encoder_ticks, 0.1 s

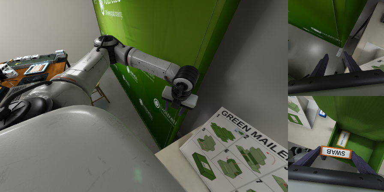R joints 59 140 -88 126 114 -51 -19, 171 -517 940, 25 12 -96, -7 -99 -15, 117. L joints 99 44 -102 118 -105 86 -86, 463 203 962, 28 14 -95, 34 -94 -4, 60. Torso joints 388. Base. Head 48 42. Camera 126 62 1363, 50 55 -67, 74 -67 0
2718,3640,1048,3478,3341,1473,1834,117,3179,2551,889,3390,856,3024,1069,60,388,0,0,2048,2595,2526

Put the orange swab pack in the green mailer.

2637,3646,1026,3486,3208,1584,2032,108,3179,2552,889,3390,856,3024,1069,60,388,0,0,2048,2595,2526
